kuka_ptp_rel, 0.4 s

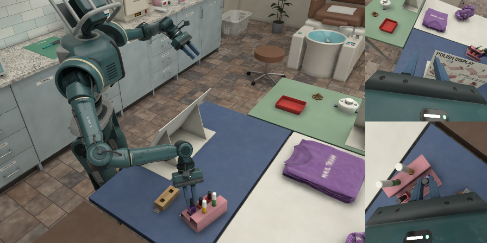R joints 34 52 -45 87 -150 87 96, 491 -459 892, 17 -45 -87, -94 -34 -1, 15. L joints 50 66 -33 132 -116 69 32, 474 216 1194, 71 -34 -61, -43 -90 0, 40. Torso joints 496. Base. Camera 535 -1245 1841, -7 81 -59, 100 8 -2

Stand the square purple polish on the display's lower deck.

R: PTP_REL {A1 -0.49, A2 -0.76, A3 -0.41, A4 -1.44, A5 -0.71, A6 -1.40, A7 0.17}
R: GRIP(0.2)
